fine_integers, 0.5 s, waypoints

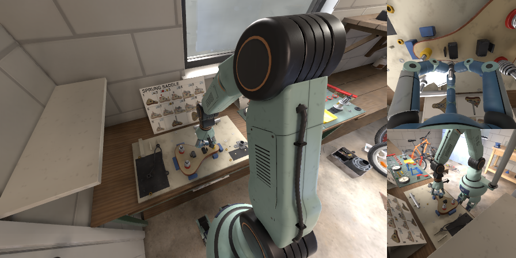R 387 -16 97, 0 0 -100, 58 82 0, 13, tips 0 -14 131, 12 8 133, -13 6 131. Base. Head -22 51. Camera 43 182 709, 59 -23 -77, -37 -93 0
38744,-1579,9660,-9543,-29898,53,1260,0,-1425,13097,1234,753,13262,-1281,612,13108,0,0,0,-3762,8860

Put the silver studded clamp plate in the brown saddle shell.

37162,3473,9947,-14859,-27664,-48,0,0,-729,12685,17,-135,12162,5,203,12310,2,0,0,-3747,8864
